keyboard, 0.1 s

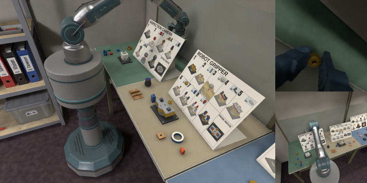R 288 618 1250, 2 97 25, -74 -16 66, 20. Base. Camera 706, 0 63 77, 100 0 0

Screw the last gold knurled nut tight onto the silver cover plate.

> a1 r13 s4 k1 q2 l1 x4
